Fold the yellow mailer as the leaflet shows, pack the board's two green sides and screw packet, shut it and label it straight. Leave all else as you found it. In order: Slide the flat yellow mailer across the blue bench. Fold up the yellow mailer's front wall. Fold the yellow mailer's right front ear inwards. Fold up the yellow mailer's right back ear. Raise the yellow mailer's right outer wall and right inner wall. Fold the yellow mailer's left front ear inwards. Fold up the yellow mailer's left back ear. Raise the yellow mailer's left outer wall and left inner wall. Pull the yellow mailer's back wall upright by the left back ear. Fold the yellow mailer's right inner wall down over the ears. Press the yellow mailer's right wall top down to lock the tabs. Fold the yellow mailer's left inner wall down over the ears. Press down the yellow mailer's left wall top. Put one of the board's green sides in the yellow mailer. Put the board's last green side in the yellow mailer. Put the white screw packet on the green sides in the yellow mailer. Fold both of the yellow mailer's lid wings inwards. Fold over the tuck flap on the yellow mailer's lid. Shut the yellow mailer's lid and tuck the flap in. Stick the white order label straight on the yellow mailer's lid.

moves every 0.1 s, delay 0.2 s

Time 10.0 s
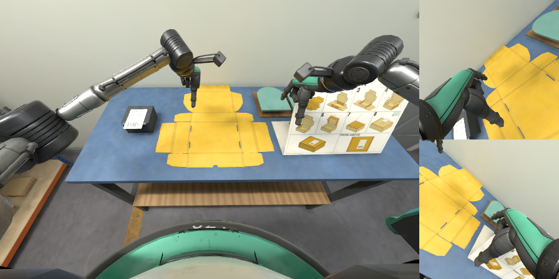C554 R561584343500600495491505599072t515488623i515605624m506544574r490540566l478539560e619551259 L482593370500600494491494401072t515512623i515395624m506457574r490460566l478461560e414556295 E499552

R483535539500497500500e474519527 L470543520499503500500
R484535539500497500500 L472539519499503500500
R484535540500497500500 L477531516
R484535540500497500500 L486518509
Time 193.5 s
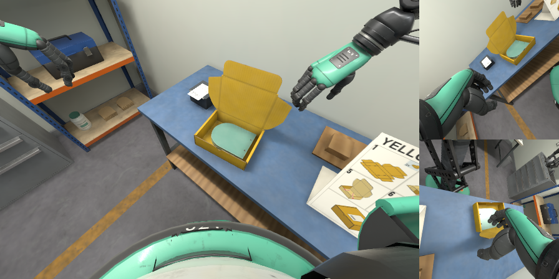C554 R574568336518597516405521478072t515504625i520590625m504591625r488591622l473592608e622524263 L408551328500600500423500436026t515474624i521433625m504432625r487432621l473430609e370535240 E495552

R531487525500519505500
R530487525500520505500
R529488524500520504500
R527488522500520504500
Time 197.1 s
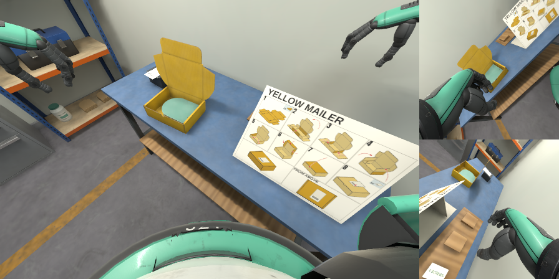C554 R609553364503600504420500560072t515504625i520590625m504591625r488591622l473592608e618521270 L408551328500600500423500436026t515474624i521433625m504432625r487432621l473430609e370535240 E495552

B474473497
B477476497
B481479498
B485483498
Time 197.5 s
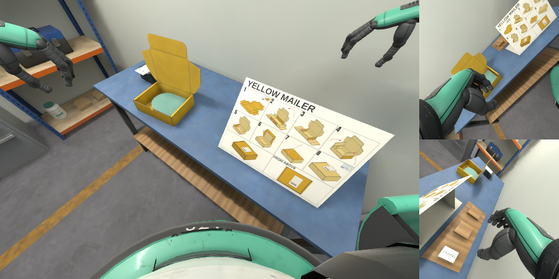C554 R609553364503600504420500560072t515504625i520590625m504591625r488591622l473592608e617521271 L408551328500600500423500436026t515474624i521433625m504432625r487432621l473430609e369535241 E495552

B489488499
B492493499
hold
hold
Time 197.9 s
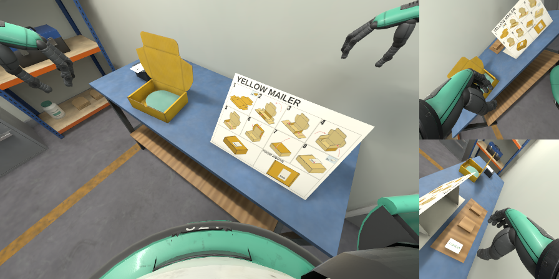C554 R609553364503600504420500560072t515504625i520590625m504591625r488591622l473592608e618521270 L408551328499600500423500436026t515474624i521433625m504432625r487432621l473430609e369535240 E495552

hold
hold
hold
hold
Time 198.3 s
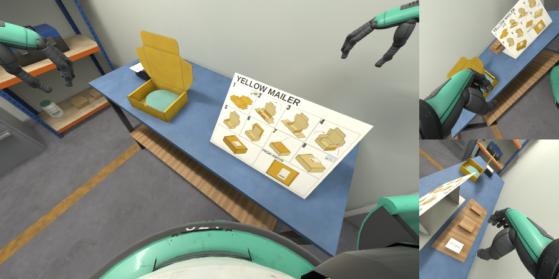C554 R609553364504600504420500560072t515504625i520590625m504591625r488591622l473592608e619521270 L408551328500600500423500436026t515474624i521433625m504432625r487432621l473430609e371535240 E495552

hold
hold
hold
R500516500
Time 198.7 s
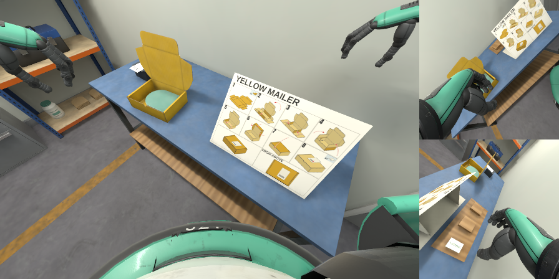C554 R609553364503600504420500560072t515504625i520590625m504591625r488591622l473592608e618521270 L408551328500600500423500436026t515474624i521433625m504432625r487432621l473430609e370535240 E495552

R501534499
R501548499
R501553499
R500555499
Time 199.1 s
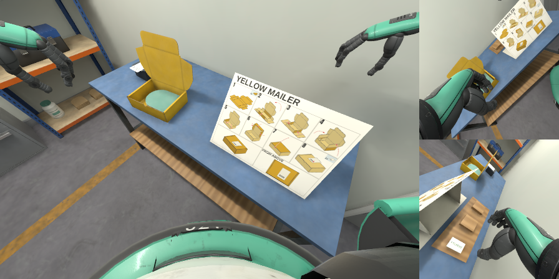C554 R609559364504600504420501560072t515504625i520590625m504591625r488591622l473592608e619522269 L408551328500600500423500436026t515474624i521433625m504432625r487432621l473430609e370535240 E495552

R501556499
R501555499
R501556499e498508505
R501555499
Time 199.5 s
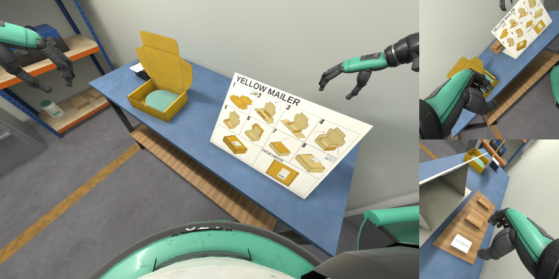C554 R610582364504600504420501560072t515504625i520590625m504591625r488591622l473592608e620528268 L408551328500600500423500436026t515474624i521433625m504432625r487432621l473430609e370535240 E495552

R501554500
R500549499
R500540499
R500523499
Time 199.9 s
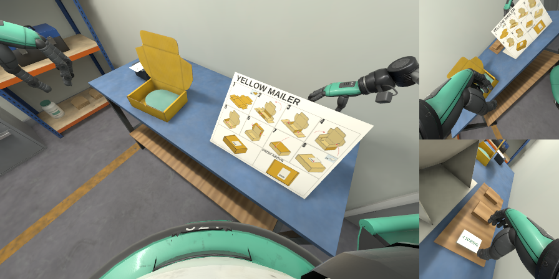C554 R610607363504600504420501560072t515504625i520590625m504591625r488591622l473592608e618532271 L408551328500600500423500436026t515474624i521433625m504432625r487432621l473430609e370535240 E495552

hold
hold
hold
hold
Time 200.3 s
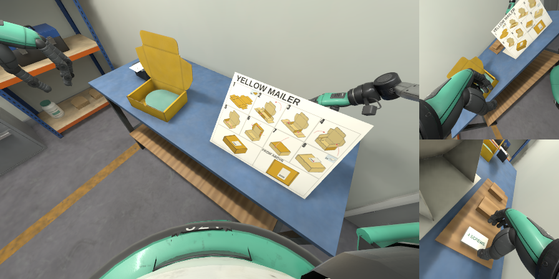C554 R610615363504600504420501560072t515504625i520590625m504591625r488591622l473592608e617536274 L408551328500600500423500436026t515474624i521433625m504432625r487432621l473430609e370535240 E495552

R500500500
R500507500500500501500
R501520501
R502530501
R502534501
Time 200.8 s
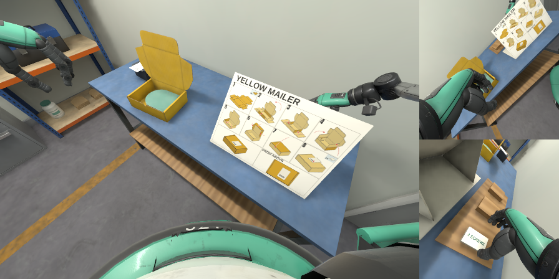C554 R610615363504600504420501560072t515504625i520590625m504591625r488591622l473592608e617536274 L408551328500600500423500436026t515474624i521433625m504432625r487432621l473430609e370535240 E495552

R502530500
R500522500
R500516499e495513502
R499514499e495511501
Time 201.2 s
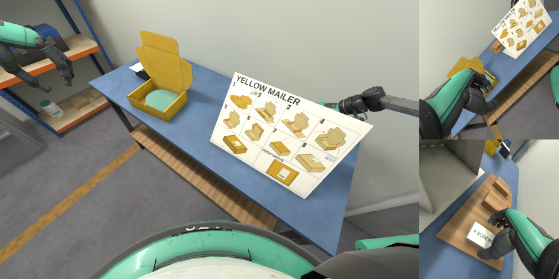C554 R611627364503600504420500559072t515504625i520590625m504591625r488591622l473592608e613542279 L408551328500600500423500436026t515474624i521433625m504432625r487432621l473430609e370535240 E495552

R501511499e496509501
hold
Ri500501500
hold
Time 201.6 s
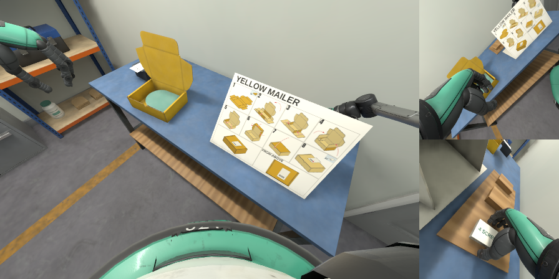C554 R611634364503600504420500560072t515503625i521589625m504591625r488591622l473592608e611547280 L408551328500600500423500436026t515474624i521433625m504432625r487432621l473430609e370535240 E495552

hold
R500502500t500504500i500495500m500495500r500496500l500495501
R500499500
Rr500496500l500495501
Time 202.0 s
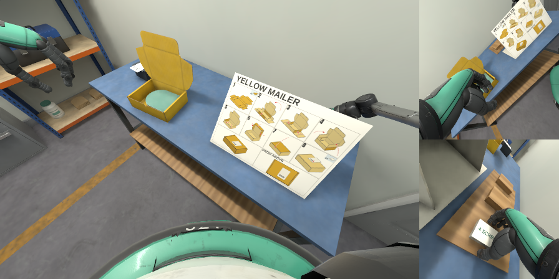C554 R611634364503600504420500560072t515503625i521589625m504591625r488591622l473592608e611547280 L408551328500600500423500436026t515474624i521433625m504432625r487432621l473430609e370535240 E495552

Rt500504500i500494500m500495500r500495500l500495500
Rt500504500i500494500m500495500r500495500l500495500
Rm500495500r500495500l500496500
Rt500504500i500495500m500495500r500495500l500496500
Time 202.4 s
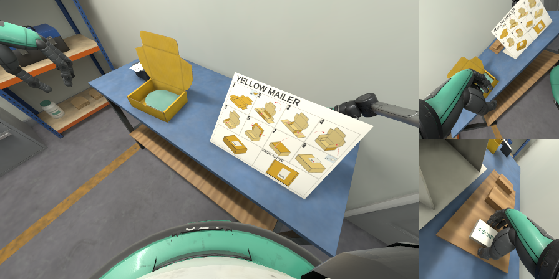C554 R611634364503600504420500559065t515506625i521586625m504586625r488587622l473587609e611547279 L408551328500600500423500436026t515474624i521433625m504432625r487432621l473430609e370535240 E495552

Rt500504500i500495500m500495500r500495500l500495500
Rt500504500i500495500m500495500r500495500
Rt500504500i500495500m500495500r500495500l500496500
Rt500504500i500495500m500495500r500495500l500495500
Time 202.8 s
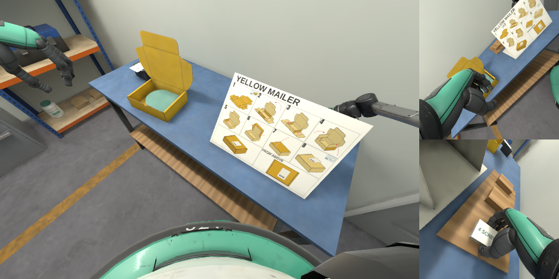C554 R611634364503600504420500560053t515511625i521579625m504579625r488580622l473580609e611547279 L408551328500600500423500436026t515474624i521433625m504432625r487432621l473430609e370535240 E495552

Rt499500500i500499500m500498500r500495500
Rt500505500i500499500m499500500r500495500
Rt500510499i500497500m500500499r500499500
Rt500512498i500496499m500499499r500499499
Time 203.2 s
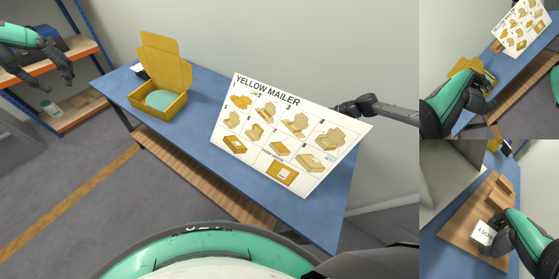C554 R611634364503600504420500559047t515513625i521575625m504575626r488575622l473575609e611547279 L408551328500600500423500436026t515474624i521433625m504432625r487432621l473430609e370535240 E495552

Rt500512498i500494499m500496499r500498499l500499500
R500498500r500498499l500498500
R500489500i500493499
R500477500
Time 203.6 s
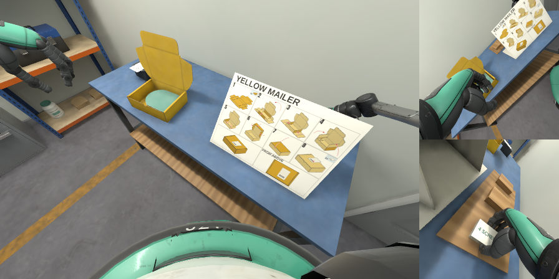C554 R611634364503600504420500559046t516515624i521575625m504575625r488574622l473573609e611547279 L408551328500600500423500436026t515474624i521433625m504432625r487432621l473430609e370535240 E495552

R500463500
R500453500
R500446500
R500443500500499500500
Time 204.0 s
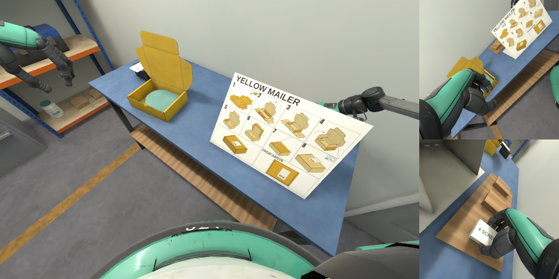C554 R611625364503600504420500559045t516515624i521575625m504575625r488574621l473571609e614542276 L408551328500600500423500436026t515474624i521433625m504432625r487432621l473430609e370535240 E495552

R500442500500498500500
R500441500500498500500
R500441500500498500500
R500441500500497500500
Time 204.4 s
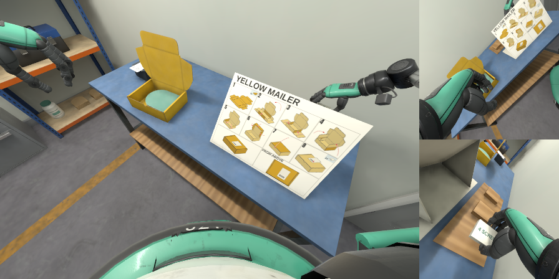C554 R611602364503600505419500559045t516515624i521575625m504575625r488574621l473571609e619535270 L408551328500600500423500436026t515474624i521433625m504432625r487432621l473430609e370535240 E495552

R499442500500497500500
R496443500499497500500e498487503
R485447499499496500500e498486504
R473453497500495500500t498511499r500499500e499488503
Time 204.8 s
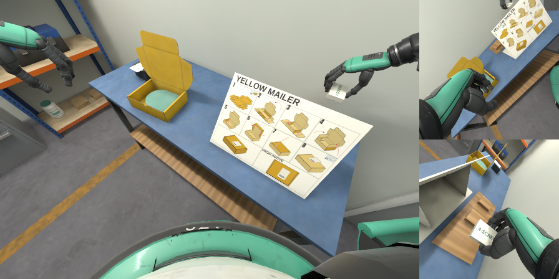C554 R611581364503600505417500556045t516515624i521575625m504575625r488574621l473571609e620530268 L408551328500600500423500436026t515474624i521433625m504432625r487432621l473430609e370535240 E495552

R459468495500494500500e499494501
R449480495500493500500e499497501
R443491494500493500500e499498502
R442497494500494500500e498498505
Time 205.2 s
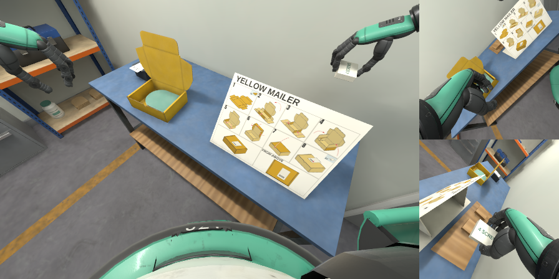C554 R601560362503600505413500550045t515514624i521575625m504575625r487574622l473571609e619526269 L408551328500600500423500436026t515474624i521433625m504432625r487432621l473430609e370535240 E495552

R442499493500494500500e497497507
R442498494501493501500t501511499
R442498494501493501500
R442499493500494500500
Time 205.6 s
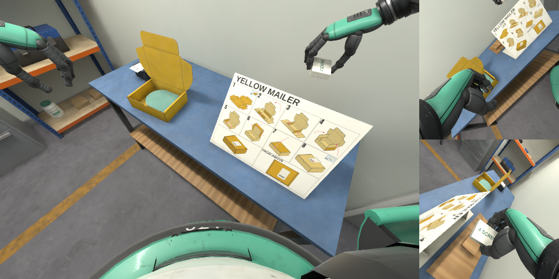C554 R577557360503600506409501542045t514514624i521574625m504575625r487574622l473571609e618525271 L408551328500600500423500436026t515474624i521433625m504432625r487432621l473430609e370535240 E495552

R442499493500494500500
R442498494500494501500e487494520
R442498494501493501500e485492522
R442498494501493500500e482492523
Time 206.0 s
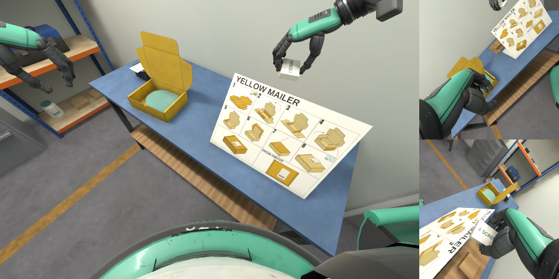C554 R553557357503600507406501533045t515514624i521574625m504575625r487574622l473571609e615524278 L408551328500600500423500436026t515474624i521433625m504432625r487432621l473430609e370535240 E495552

R443500493500494500500e479495526
R443498494500494500500e476494525
R442498494501494501500e473493525
R442498493501493501500e470492525
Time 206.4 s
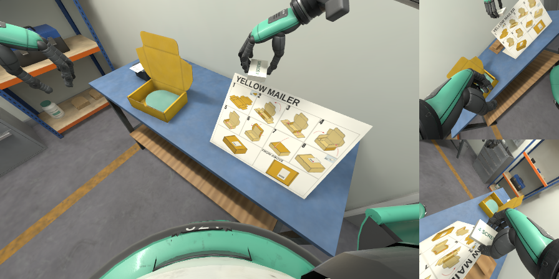C554 R532556355502600507403500525045t515514624i521574625m504575625r487574622l473571609e607521287 L408551328500600500423500436026t515474624i521433625m504432625r487432621l473430609e370535240 E495552

R443498493501493500500
R444498494501494500500
R449498494500495501500
R458499495500496501500
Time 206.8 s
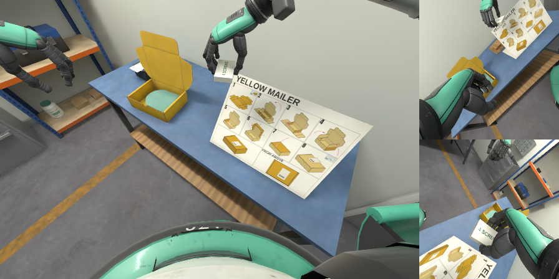C554 R505556352502600508401500515045t515514624i521574625m504575625r487574622l473571609e594518298 L408551328500600500423500436026t515474624i521433625m504432625r487432621l473430609e370535240 E495552

R476499497
R492499499501499500500
hold
hold
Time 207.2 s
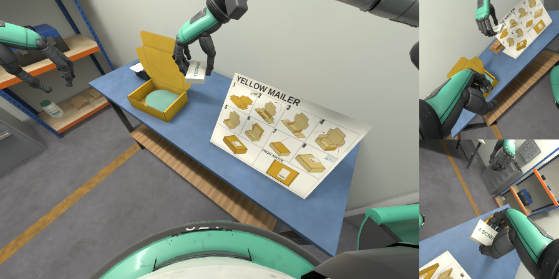C554 R488555350501600508400500509045t515514624i521575625m504575625r487574622l473571609e583517304 L408551328500600500423500436026t515474624i521433625m504432625r487432621l473430609e371535240 E495552

hold
hold
B501502499
B502506496
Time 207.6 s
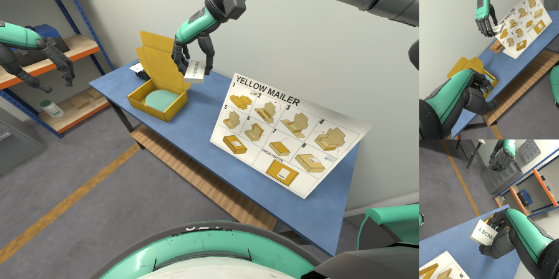C554 R488555351501600509400500509045t515514624i521574625m504575625r487574622l473571609e582517304 L408551328500600500423500436026t515474624i521433625m504432625r487432621l473430609e370535240 E495552

B504513492
B507521488
B510529484
B512535480
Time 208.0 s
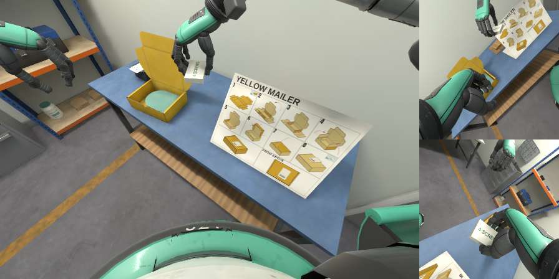C554 R488555351501600509400500509045t515514624i521574625m504575625r487574622l473571609e582517304 L408551328499600500423500436026t515474624i521433625m504432625r487432621l473430609e369535240 E495552

R496501501 B514541476
B516547472
B518552469
B520557467
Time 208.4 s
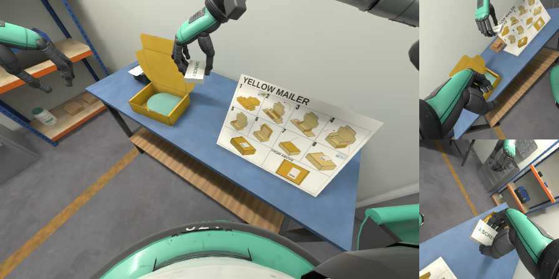C554 R488555351501600509400500509045t515514624i521574625m504575625r487574622l473571609e583517304 L408551328500600500423500436026t515474624i521433625m504432625r487432621l473430609e370535240 E495552

B522561464
Rt502511499m500497500 B523565462
R499500501 B524568460
B525570459
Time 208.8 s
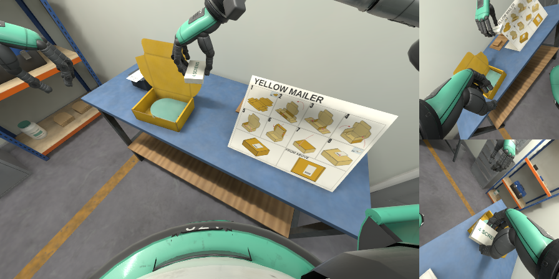C554 R488555351501600509400500509045t515514624i521574625m504575625r487574622l473571609e582517305 L408551328500600500423500436026t515474624i521433625m504432625r487432621l473430609e370535240 E495552

B526571458
B526571458
B526571458
Rt499511499 B525570459
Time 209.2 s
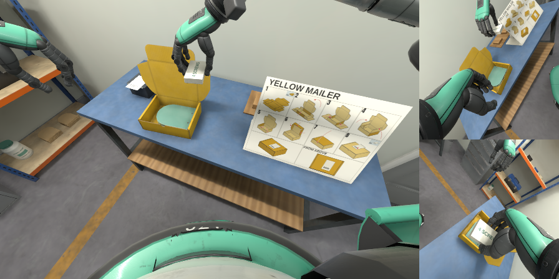C554 R488555351501600509400500509045t516514624i521575625m504574626r487574622l473571609e583517305 L408551328500600500423500436026t515474624i521433625m504432625r487432621l473430609e370535240 E495552

B525568460
B524566461
B522563463
B520559465
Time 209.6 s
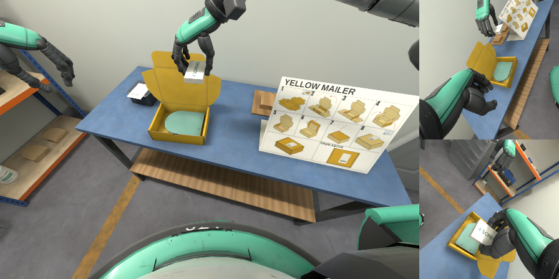C554 R488555351501600509400500509045t516514624i521575625m504574626r487574622l473571609e583517304 L408551328500600500423500436026t515474624i521433625m504432625r487432621l473430609e371535240 E495552

B519554468
B518549471
B515544475
B513538478
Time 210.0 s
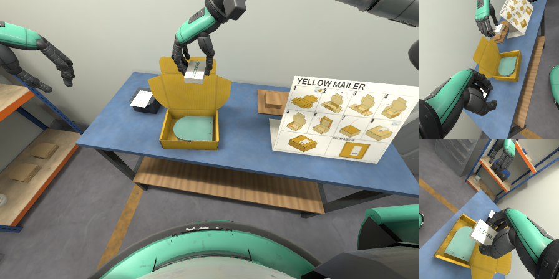C554 R488555351501600509400500509045t516514624i521575625m504574626r487574622l473571609e583517304 L409551328500600500423500436026t515474624i521433625m504432625r487432621l473430609e371535240 E495552

B510531482
B508524486
B505517490
B503510494
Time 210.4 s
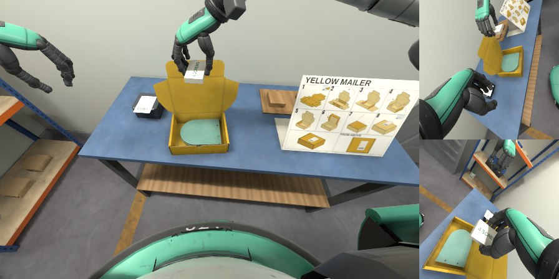C554 R488555350501600509400501509045t516514624i521575625m504574626r487574622l473571609e583517304 L409551328500600500423500436026t515474624i521433625m504432625r487432621l473430609e371535240 E495552

hold
hold
hold
hold
